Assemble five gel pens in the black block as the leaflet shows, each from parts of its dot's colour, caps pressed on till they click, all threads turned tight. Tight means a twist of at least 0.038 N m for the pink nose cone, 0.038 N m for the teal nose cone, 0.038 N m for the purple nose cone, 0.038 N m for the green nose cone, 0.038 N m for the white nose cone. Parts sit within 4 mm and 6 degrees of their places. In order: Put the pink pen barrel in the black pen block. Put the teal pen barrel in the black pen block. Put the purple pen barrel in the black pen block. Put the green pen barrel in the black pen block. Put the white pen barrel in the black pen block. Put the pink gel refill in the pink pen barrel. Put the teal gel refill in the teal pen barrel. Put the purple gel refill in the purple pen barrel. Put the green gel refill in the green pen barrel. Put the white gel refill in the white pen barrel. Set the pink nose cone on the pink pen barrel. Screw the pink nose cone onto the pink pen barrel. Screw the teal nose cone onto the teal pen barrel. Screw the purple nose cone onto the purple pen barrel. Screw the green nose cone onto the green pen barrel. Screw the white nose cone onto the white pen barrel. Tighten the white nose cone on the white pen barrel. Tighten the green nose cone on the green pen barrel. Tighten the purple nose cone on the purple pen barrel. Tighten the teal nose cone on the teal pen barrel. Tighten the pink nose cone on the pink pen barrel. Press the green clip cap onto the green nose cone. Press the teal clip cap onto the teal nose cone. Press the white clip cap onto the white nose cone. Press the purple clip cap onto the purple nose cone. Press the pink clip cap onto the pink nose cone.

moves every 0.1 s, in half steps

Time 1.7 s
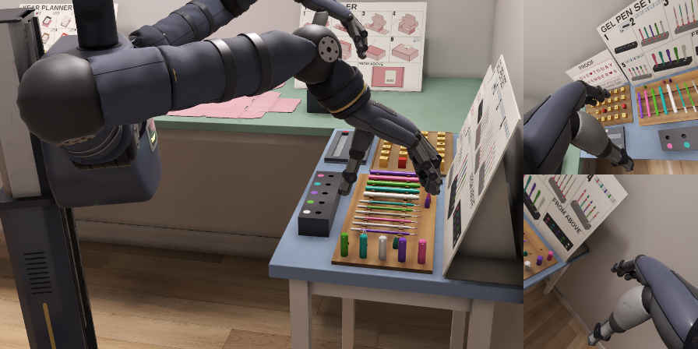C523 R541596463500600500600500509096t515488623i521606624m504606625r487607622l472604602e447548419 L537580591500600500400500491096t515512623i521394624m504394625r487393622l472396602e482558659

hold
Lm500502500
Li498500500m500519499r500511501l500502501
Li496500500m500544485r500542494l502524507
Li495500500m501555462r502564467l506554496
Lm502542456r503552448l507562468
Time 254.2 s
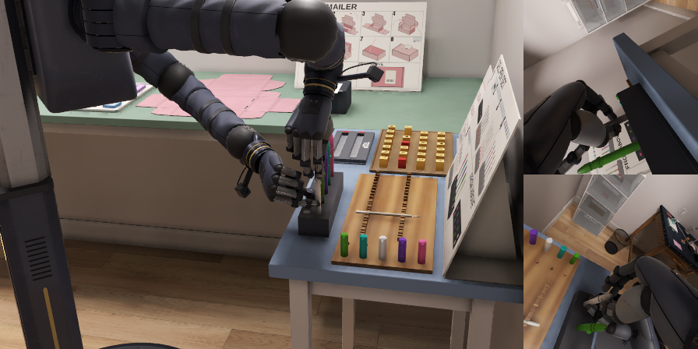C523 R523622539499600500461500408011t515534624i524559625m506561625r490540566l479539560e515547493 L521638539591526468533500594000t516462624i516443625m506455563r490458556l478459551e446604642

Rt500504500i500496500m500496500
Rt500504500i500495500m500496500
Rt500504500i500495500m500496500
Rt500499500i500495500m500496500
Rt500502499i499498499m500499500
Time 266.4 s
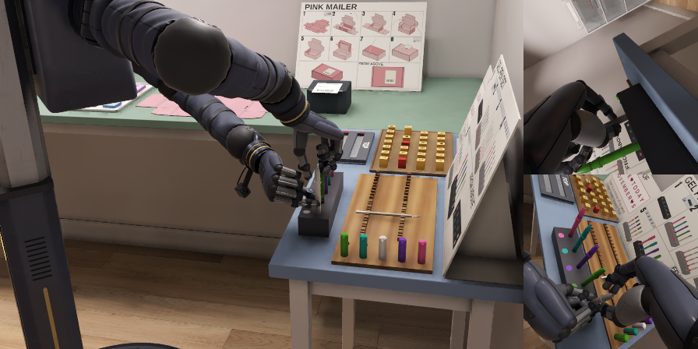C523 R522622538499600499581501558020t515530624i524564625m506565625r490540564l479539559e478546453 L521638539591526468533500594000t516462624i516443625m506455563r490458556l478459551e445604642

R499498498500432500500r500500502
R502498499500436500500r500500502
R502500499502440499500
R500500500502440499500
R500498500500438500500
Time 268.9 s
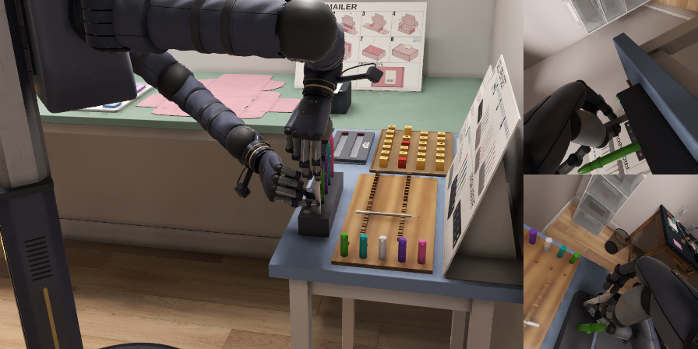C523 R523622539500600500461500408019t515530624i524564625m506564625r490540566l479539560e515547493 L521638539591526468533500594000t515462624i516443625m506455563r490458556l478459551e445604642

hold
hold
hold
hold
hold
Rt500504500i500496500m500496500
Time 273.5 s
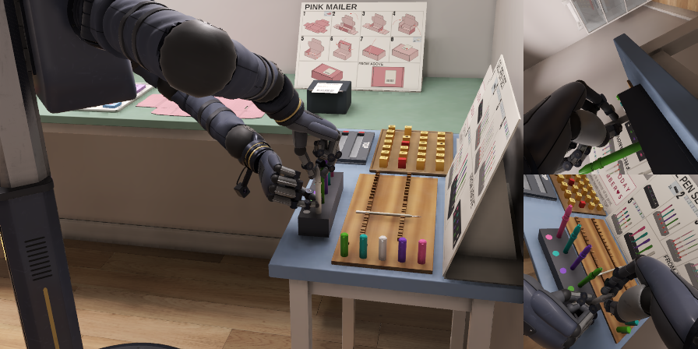C523 R522622538501600501592499539005t509538623i524555624m507561626r490542556l478542551e479547454 L521638539591526468534500594000t518462624i520445624m506455563r490458556l478459551e445604643

Rt503492500i500509500m500505499r500499502l500498503 Lt502479491i500518492
Rt504493501i500508501m500505500r500499506l500499503
Rt504495501m500504500r500499505l500499503
Rm500501500l501499505
Rm500499500r500500502 Li499520491
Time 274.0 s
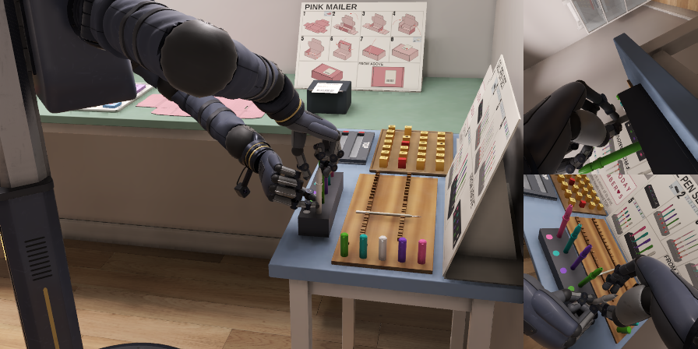C523 R522622538501600500592499539020t514530624i524564625m507566625r490540561l478540556e480547454 L521638539591525468533500594000t518461624i521444625m506455563r490458556l478459551e445604642

Rr500500502
Rr500500502l500500502
Rt501500500r500500502 Lt503482492i502519491
Rr500500502
Rr500500502 Lt503483493i503517492
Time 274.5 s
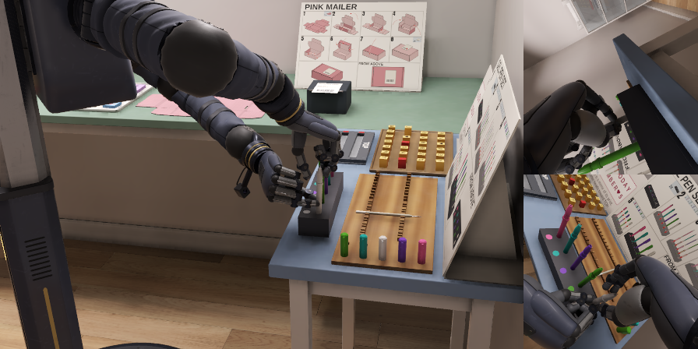C523 R522622538501600500592499539020t515530624i524564625m507565626r490540565l478540559e480547454 L521638539591526468533500594000t517461624i516444624m506455563r490458556l478459551e445604642

Rl501499501 Lt503481492i503517492
R500500500500494500500r500500501 Lt502486495i502513495
R497500499500468500500 Lt500496499i500504499
R497500497498440501500 Lt500501500i500499500
R498500494500434500500 Lt500502500i500498500
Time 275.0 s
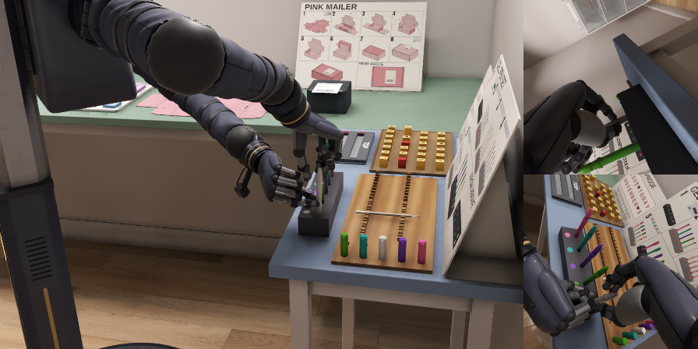C523 R521622538500600500576500565020t515530624i524564625m507565626r490540566l479539560e476546452 L521638539591526468533500594000t517463624i516442625m506455563r490458556l478459551e445604642

R501500496502438499500m499499499 Lt500503500i499497500
R502500495500442500500 Lt500504500i499497500
R503498497500444500500
R501500497500444500500
R501500497500444500500m501500501 Lt500502500i500499500m500500502r500502502l500501502
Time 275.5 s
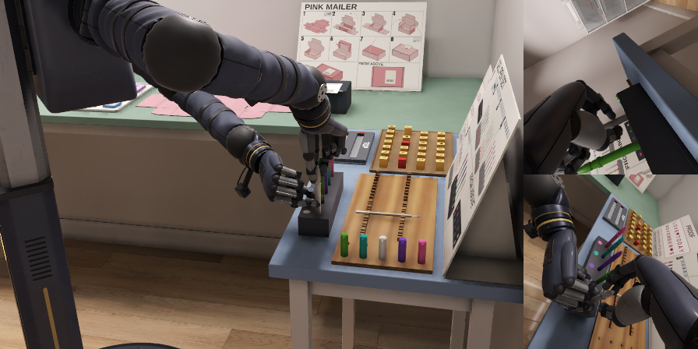C523 R522622537500600500532500595019t515530624i524564625m506564625r490540566l479539560e475545452 L521638539591526468533500594005t517467624i516439625m506455563r490458556l478459551e445604642

R501498497502450499500 Lt499502500i500498500m500500504r500502506l500502505
R500498500503470501500 Lt499503500m500501504r500500505l500501504
L496500501m500501507r500500503
L492498503t499501500i500499500m500500505r500500502l500500502
L489496504m500499504r500500502
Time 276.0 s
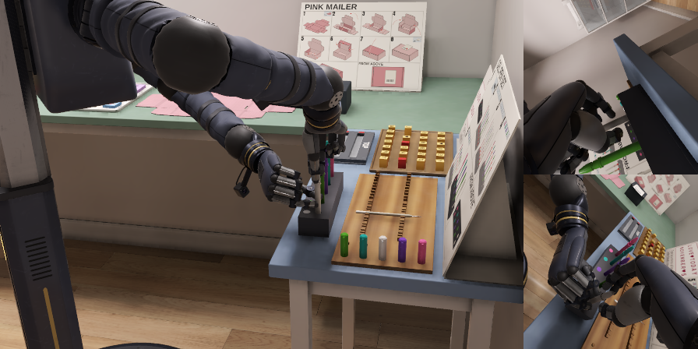C523 R522622537500600501514499599019t515530624i524564625m507564626r490540566l479539560e477545453 L520638539591526468533500594008t516470624i516437625m506456571r490459562l478460556e445604643

L487496505m500500502r500500503
L489496504m500500503l500500502
Lr500500502
L498500501
Lr500501501l501500501
Lr500501501
hold
L502500499l500501501
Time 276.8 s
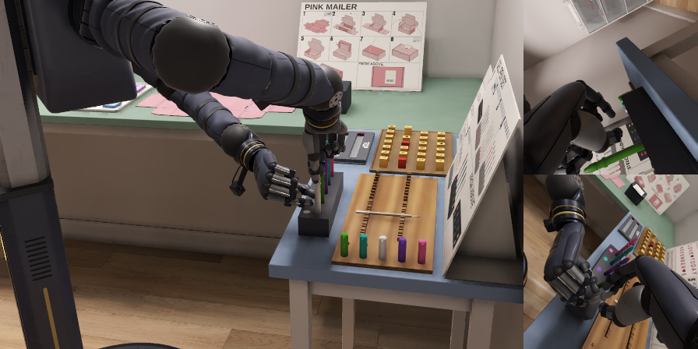C523 R522622537500600501514499599019t515530624i524564625m507564626r490540566l479539560e477545453 L519637540591526468533500594009t515470624i516436625m507456574r490460566l479460559e444604645

L506502498
L508502497
L508502497500498500500
L508502497
L506502498
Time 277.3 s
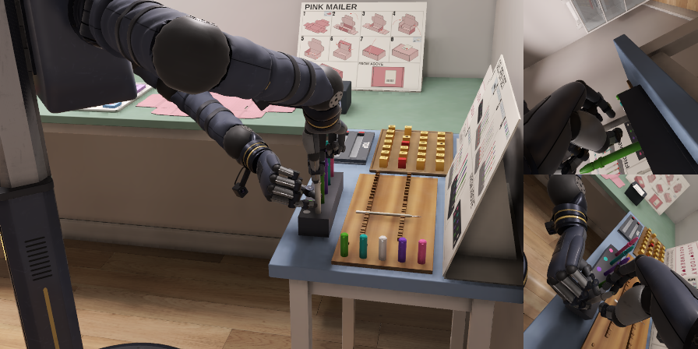C523 R522622537500600501514499599019t515530624i524564625m507564626r490540566l479539560e477545453 L520638539591526469533500595009t515470624i516436625m507456574r490460566l478461560e445605643

L504500499
L504500499
L502500499
hold
Lt500499500
Lt500496500i500503500
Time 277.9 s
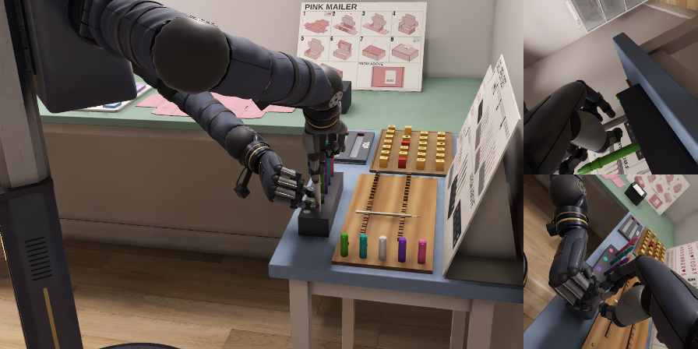C523 R522622537500600501514499599019t515530624i524564625m507564626r490540566l479539560e477545453 L521638539591526469532500595008t515470624i516436625m507456574r490460566l478461560e445604642

hold
Lt500496500
Lt500497500i500503500
Lt500497500
Lt500497500i500503500
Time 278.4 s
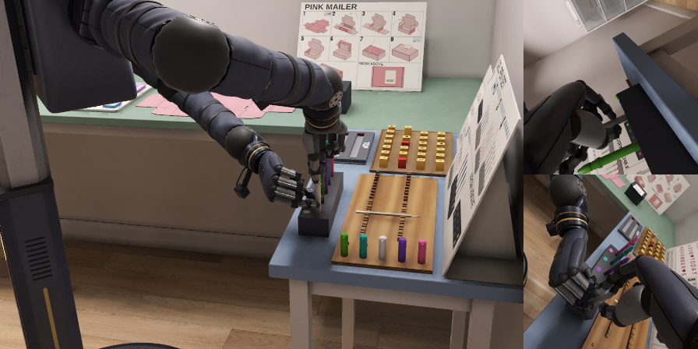C523 R522622537500600501514499599019t515530624i524564625m507564626r490540566l479539560e477545453 L521638539591526469532500595001t515465624i516440625m507456574r490460566l478461560e445604642

Lt499496500i500504500
Lt500493498i501507498l501500499
Lt502480492i504520492m500500497r500500497l501499498
Lt504469484i506530483l501500497
Lt505468483i506531482m500500497r500500497l501500497
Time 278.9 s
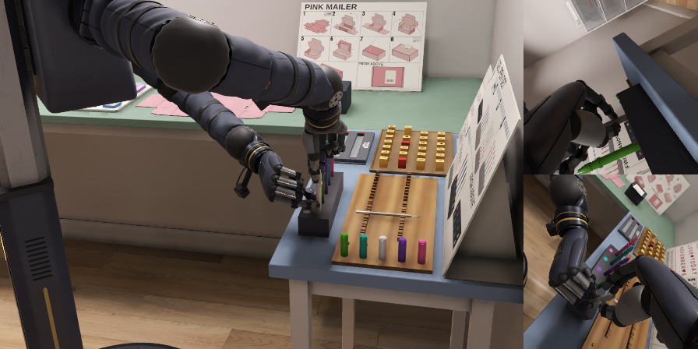C523 R522622537500600501514499599019t515530624i524564625m507564626r490540566l479539560e477545453 L521638539591526469533500595000t515460623i517444624m507456571r490460564l479461557e445604642

Lt504468483i505532482m500500497r500500497l500500497
Lt504472486i505527486m500500497r500500497
Li505524487m500500497r500500497l500500498
Lt500508503i499492503m500501503r500500502l500500502
L505500502500500500500t501495499i501505498r500499504l500500503
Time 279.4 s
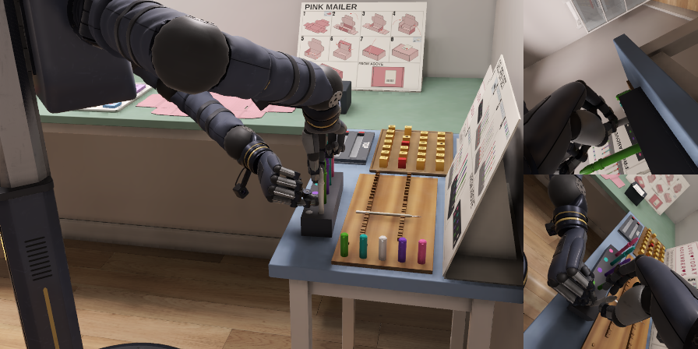C523 R522622537500600501514499599019t515530624i524564625m507564626r490540566l479539560e477545453 L521638539591526468533500595000t515456622i517446624m507457570r491460562l479461556e445605642

Lt503482492i503518491m500500501r499499501l500499501
Lt500507502i500501501m500500503r499500503l500500503
Lt500508503r500500503
Lt500513503i498494501r500500502
R500494500 Lt500517503i498491500r500500501
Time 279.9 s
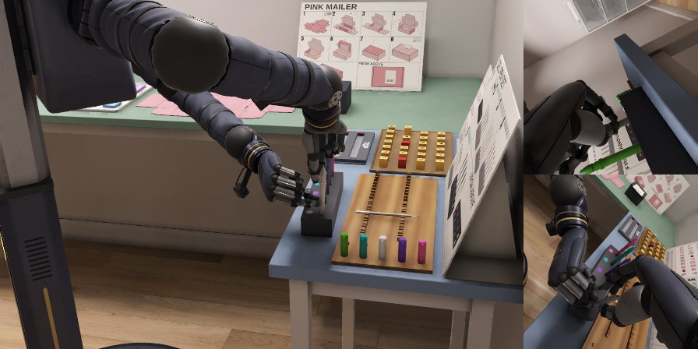C523 R522622537500600501514499599019t515530624i524564625m507565626r490540566l479539560e477545453 L521638539591526468533500594000t516458623i516443625m507457574r490460566l478461559e445604642

R501486502 Lt500519502
R503480501 L503502503t499519502
R500476500m499499499 Lt499519502
R500478500 Lt498519503
R501486502 Lt498519503
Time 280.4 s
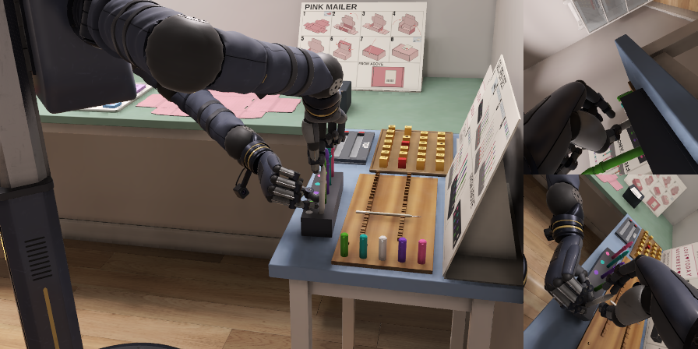C523 R522617536500600501514499599020t515530624i524564625m506565626r490540566l479539560e476545452 L521638538591526468534500594004t516465622i515436625m507457574r490460566l478461559e445604642

R501494502 Lt498520504
Lt497520504
Lt497521504
Lt498511502
Lt501491499
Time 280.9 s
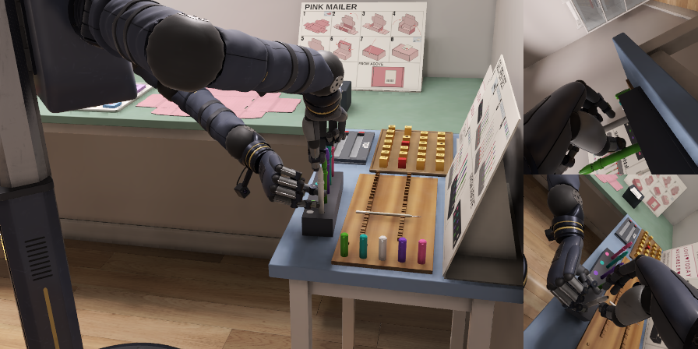C523 R522616537500600501514499599019t515530624i524564625m506564625r490540566l479539560e476545452 L521638539591526469533500595023t513485626i515436625m507457574r490460566l478461560e445604642

Lt502486498
Lt501488498
hold
hold
Lt500499500
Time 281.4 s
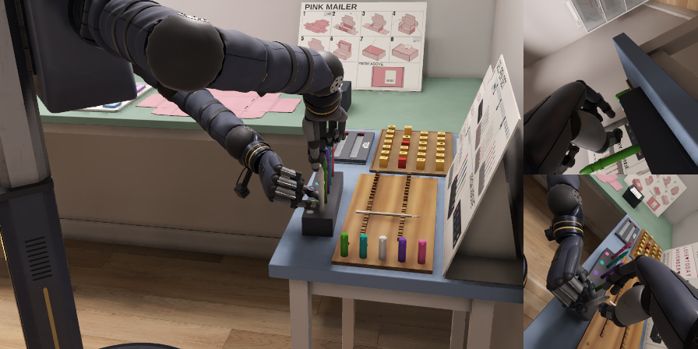C523 R522616537500600501514499599019t515530624i524564625m506564625r490540566l479539560e476545452 L521638539591526469533500595009t515471624i515436625m507457574r490460566l478461560e445604642

L498500501
L492500503
L487500505
L485500505
L489500504
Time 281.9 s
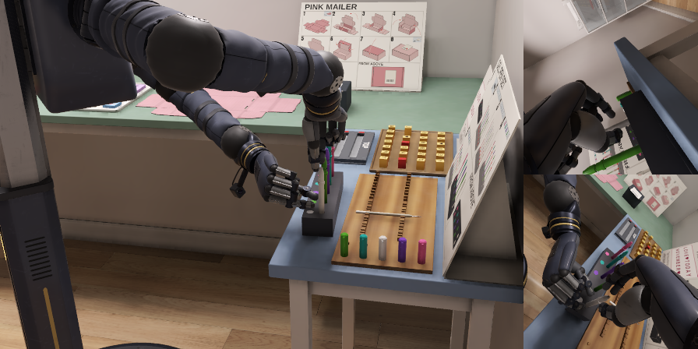C523 R522616537500600501514499599019t515530624i524564625m506564625r490540566l479539560e476545452 L519638540591526469533500595009t515471624i515436625m507457574r490460566l478461560e444605644

hold
hold
hold
L504498501500498500500
L506498500
L508498499500498500500
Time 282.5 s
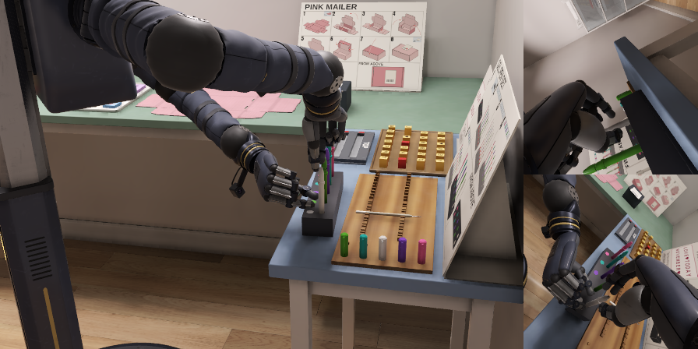C523 R522616537500600501514499599019t515530624i524564625m506564625r490540566l479539560e476545452 L519638540592526469532500595009t515471624i515436625m507457574r490460566l478461560e444605644

L509498497
L511498496500498500500
L512498498
L510500499500498500500
L508502497
